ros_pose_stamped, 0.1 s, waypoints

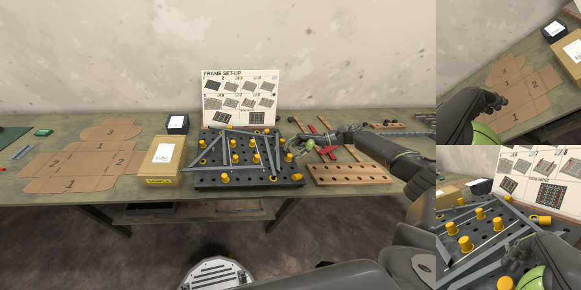R 475 -418 902, -24 66 -71, 93 37 3, 36, tips 15 22 124, 23 72 126, 6 72 125, -10 40 64, -21 40 59. L 303 430 1179, 0 0 -100, -100 0 0, 96, tips 15 12 123, 21 -106 124, 4 -106 125, -13 -107 122, -28 -104 102. Base. Head -10 45. Camera 101 -15 1390, 70 -12 -71, -18 -98 0
right_pose: {position: {x: 0.4750, y: -0.4179, z: 0.9016}, orientation: {x: -0.516, y: -0.767, z: -0.225, w: 0.308}}
right_gripper: {position: 0.0355}
right_thumb: {thumb_x: 0.0147, thumb_y: 0.0215, thumb_z: 0.1244}
right_index: {index_x: 0.0234, index_y: 0.0723, index_z: 0.1257}
right_middle: {middle_x: 0.0063, middle_y: 0.0717, middle_z: 0.1255}
right_ring: {ring_x: -0.0096, ring_y: 0.0401, ring_z: 0.0645}
right_little: {little_x: -0.0214, little_y: 0.0395, little_z: 0.0591}
left_pose: {position: {x: 0.3027, y: 0.4298, z: 1.1787}, orientation: {x: -0.707, y: 0.707, z: 0.001, w: 0.000}}
left_gripper: {position: 0.0960}
left_thumb: {thumb_x: 0.0151, thumb_y: 0.0120, thumb_z: 0.1231}
left_index: {index_x: 0.0211, index_y: -0.1057, index_z: 0.1242}
left_middle: {middle_x: 0.0040, middle_y: -0.1062, middle_z: 0.1253}
left_ring: {ring_x: -0.0125, ring_y: -0.1069, ring_z: 0.1215}
left_little: {little_x: -0.0281, little_y: -0.1044, little_z: 0.1022}
base: {forward: 0.0000, left: 0.0000, turn_left: 0.000}
head: {pan: -0.176, tilt: 0.784}

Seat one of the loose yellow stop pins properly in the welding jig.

right_pose: {position: {x: 0.4712, y: -0.4030, z: 0.9360}, orientation: {x: -0.517, y: -0.767, z: -0.219, w: 0.309}}
right_gripper: {position: 0.0360}
right_thumb: {thumb_x: 0.0148, thumb_y: 0.0210, thumb_z: 0.1245}
right_index: {index_x: 0.0243, index_y: 0.0724, index_z: 0.1257}
right_middle: {middle_x: 0.0062, middle_y: 0.0721, middle_z: 0.1256}
right_ring: {ring_x: -0.0096, ring_y: 0.0402, ring_z: 0.0659}
right_little: {little_x: -0.0209, little_y: 0.0396, little_z: 0.0584}
left_pose: {position: {x: 0.3024, y: 0.4302, z: 1.1786}, orientation: {x: -0.708, y: 0.706, z: 0.000, w: -0.001}}
base: {forward: 0.0002, left: 0.0007, turn_left: -0.001}
head: {pan: -0.175, tilt: 0.784}
